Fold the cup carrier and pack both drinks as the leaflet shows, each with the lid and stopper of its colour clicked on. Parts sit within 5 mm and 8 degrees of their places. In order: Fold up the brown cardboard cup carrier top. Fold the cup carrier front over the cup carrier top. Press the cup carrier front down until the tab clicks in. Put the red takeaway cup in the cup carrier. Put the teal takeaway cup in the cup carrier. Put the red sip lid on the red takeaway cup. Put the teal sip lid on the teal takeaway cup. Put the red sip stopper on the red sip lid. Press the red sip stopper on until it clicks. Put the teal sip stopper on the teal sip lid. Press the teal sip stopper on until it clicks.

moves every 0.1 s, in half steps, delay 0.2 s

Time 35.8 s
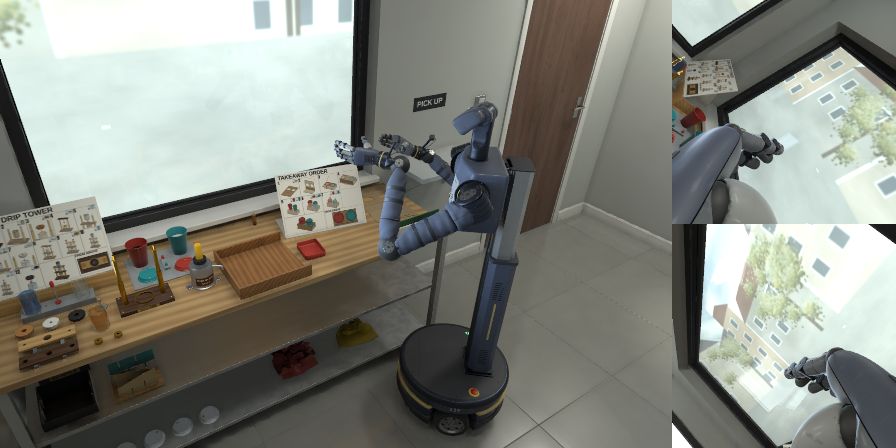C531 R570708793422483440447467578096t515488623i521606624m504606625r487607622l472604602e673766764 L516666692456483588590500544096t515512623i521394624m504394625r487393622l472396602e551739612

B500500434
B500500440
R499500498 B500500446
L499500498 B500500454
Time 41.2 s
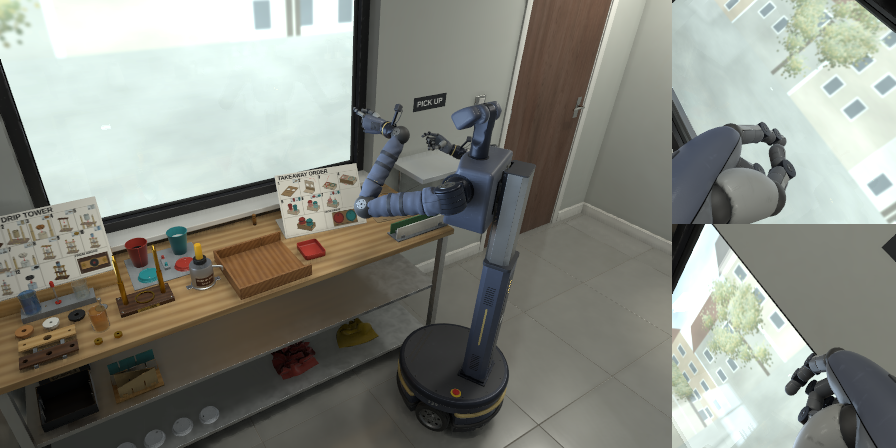C531 R614716815407498464468456584047t515502624i515584618m506544575r490540566l479539559e703768752 L537654745496500600600508504000t533422594i529390621m506460564r490463559l478462554e531724662

R462548512528486479500t500512496i500493497m500500499r500501499l500500499 L545518558467512515500e490416495
R462546512528484479500t499499501i500498497r500501500l500501500 L540544555468512516500e496446500
R462546512530484478500t500500499i500499500l500500501e492492531 L535566549468516516500e503486507
R460548513530486478500t501498495i500503500l500500501e483480547 L531580544470518516500e504510509
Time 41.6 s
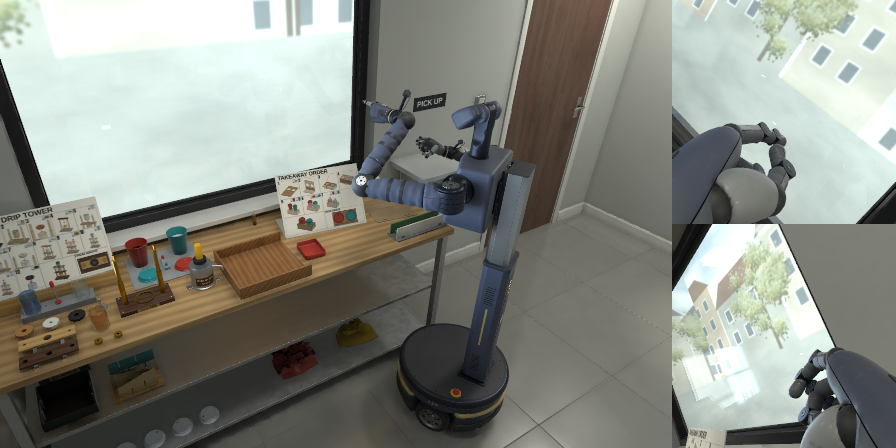C531 R606727818413520455452446569028t515517612i516576609m506544574r490540566l479539559e698766762 L547655757503524597598519492000t533422594i529390621m506460564r490463559l478462554e528702664

R460546513528484479500t501501495m500500501e484476549 L527588537471518515500e501520502
R461546510528484479500t500500497e481476546 L523594532470520518500e499522498
R461546510529486481500e478476543 L519596527472520517500e498524494
R461548510531486480500 L517596523474522516500e500526494
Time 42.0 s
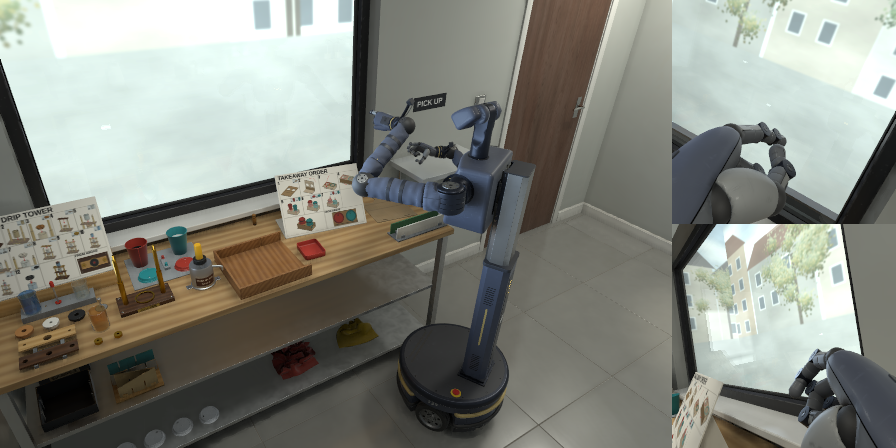C531 R598739820424543452436442550031t516515609i516579609m506544574r490541566l478539560e694762772 L554674766511547588593527474000t533422594i529390621m506460564r490463559l478462554e529701665

R461548510531484480500 L515598522475524518500e498526490
R461546510528484479500 L513598523477524517500e502536495
R460548508528486479500 L512600521478526517500
R460548508531486480500 L513600518479528518500
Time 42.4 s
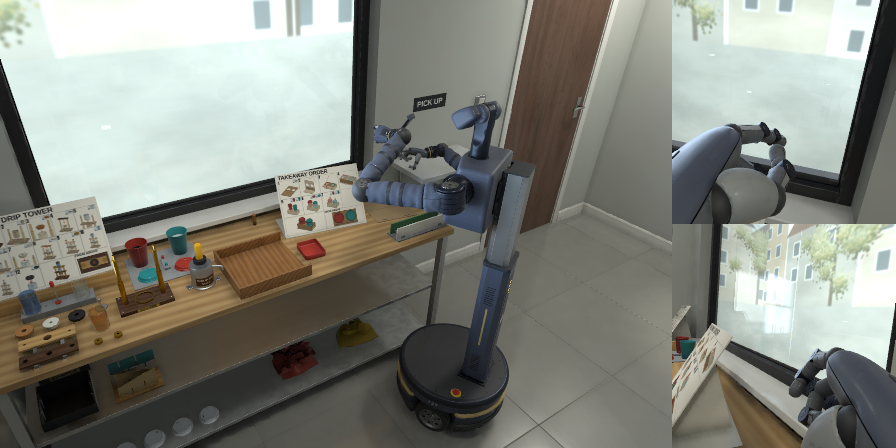C531 R590750823438564455422444528031t516515608i516579608m506544575r490541566l478539560e689757781 L558696771516565574582532453000t533422594i529390621m506460564r490463559l478462554e528707664

R460548508531486480500 L510598515481528518500
R460546508529486481500 L509600514481528518500
R460548508529486481500 L507602514484528519500e502520493
R459550509529486481500 L507600514485530518500e499512492
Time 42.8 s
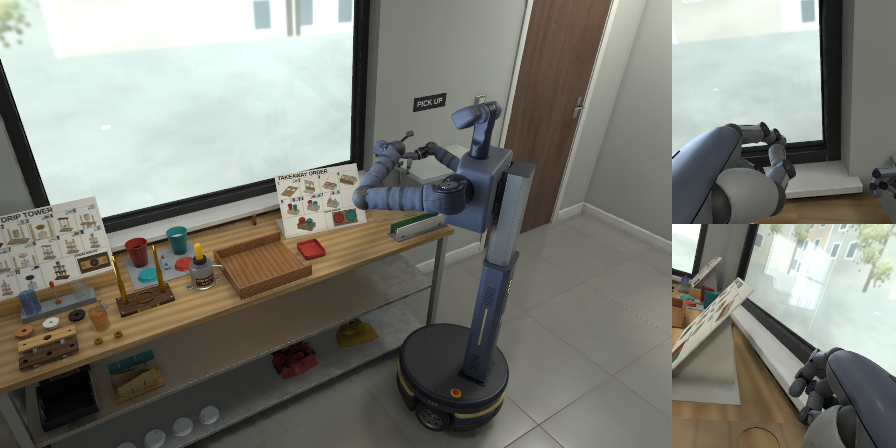C531 R582762825454582465412453507031t516515608i516579608m506544575r490541566l478539560e681752789 L561718774521578559566533433000t533422594i529390621m506460564r490463559l478462554e529715663

R460550508528484479500 L509602514487532518500e503516497
R460548507530484478500 L509602512489532517500e504518500
R460548507531486480500 L508602510491532516500e505516502
R460550507529486481500 L505602509494532517500e506514504
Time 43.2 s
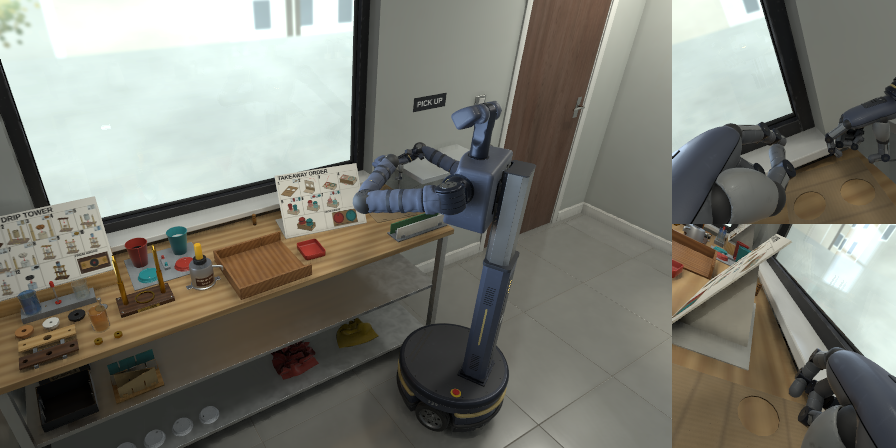C531 R574773828471593480406468487031t516515608i516579608m506544575r490541566l478539560e671749793 L563741777521587545543533416000t533422594i529390621m506460564r490463559l478462554e530718662

R462548508529486481500 L505602509496534518500e508512510
R463546505528486483500 L507604506496534518500e508506516
R470540505522488485500 L507602506498532518500e510502522
R475532503518490487500 L507596506502530516500e511492530
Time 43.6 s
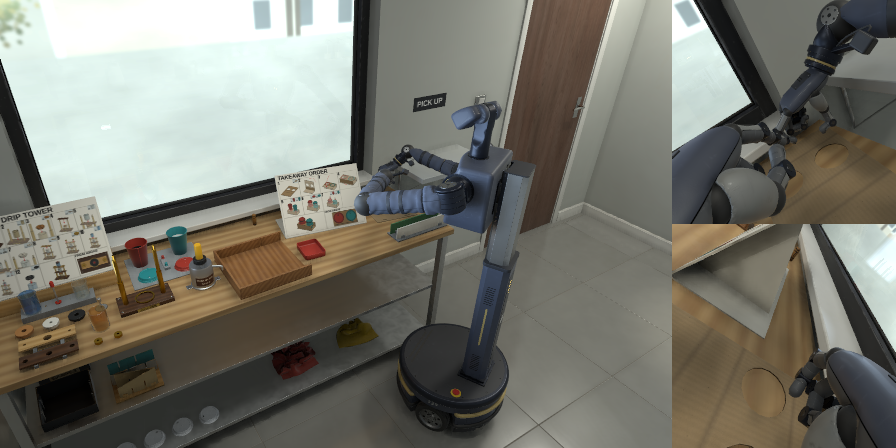C531 R566784830487599498405487471031t516515608i516579608m506544575r490541566l478539560e659747795 L564764779519591536516533407000t533422594i529390621m506460564r490463559l478462554e531721663

R482522503514492491500 L507582506501528515500e513486534
R490514502509496495500 L504566505502522512500e513482536
R496506500506498498500 L501548504501516508500e512480532
L503532501500510506500e510480526
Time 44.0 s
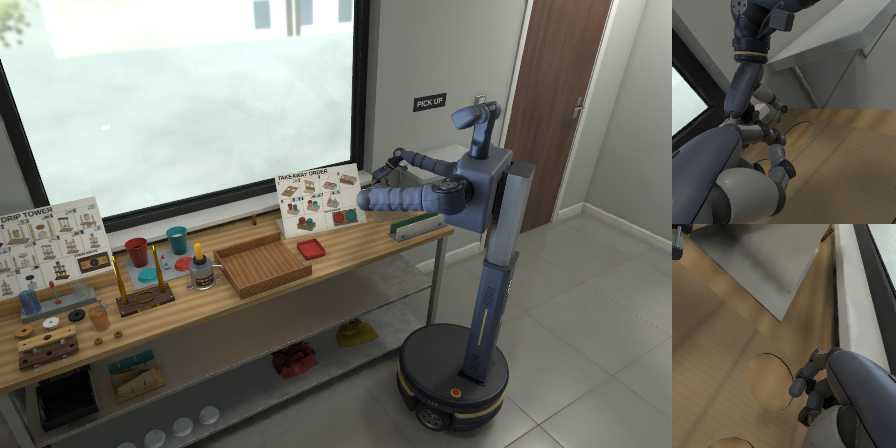C531 R561791831495599510407499464031t516515608i516579608m506544575r490541566l478539560e650746795 L565784780516593532492534406000t533422594i529390621m506460564r490463559l478462554e534720669

L500516500501506502500e506486517
R500498500 L500504500500502500500e502496506
L500500500
hold
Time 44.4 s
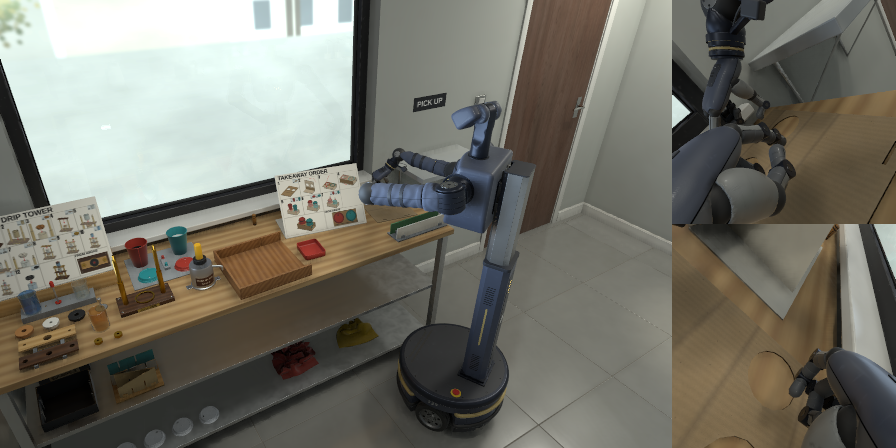C531 R561791831496599512407500463031t516515608i516579608m506544575r490541566l478539560e650746795 L565790780515594532484534407000t533422594i529390621m506460564r490463559l478462554e536716675

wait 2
R500500500
R498508501
R496520500
R493536498
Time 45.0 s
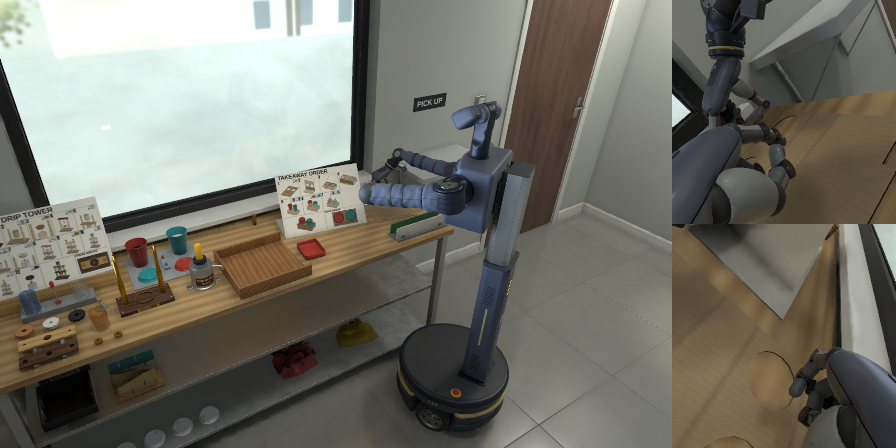C531 R561791831496599512407500463031t516515608i516579608m506544575r490541566l478539560e650746795 L565790780515594532484534407000t533422594i529390621m506460564r490463559l478462554e536717675

R493550498
R494552500
R496542500
R496526500
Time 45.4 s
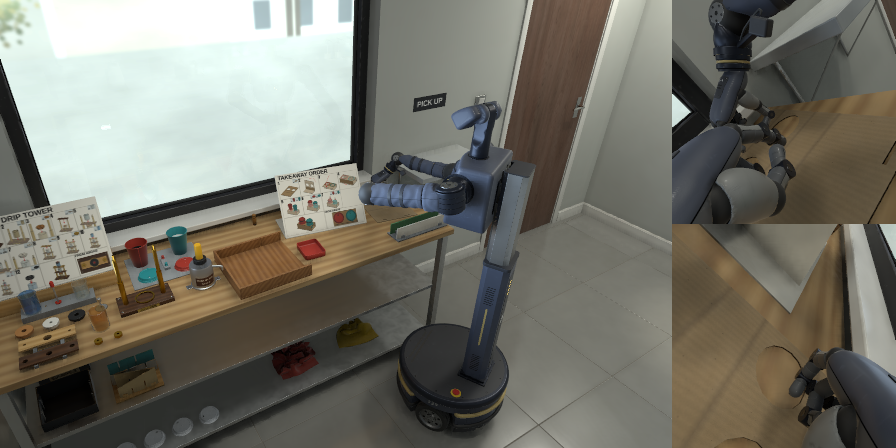C531 R559799831496599511407500463031t516515608i516579608m506544575r490541566l478539560e647747793 L565790780515594532484534407000t533422594i529390621m506460564r490463559l478462554e536717675

R500512500
hold
hold
R500506500
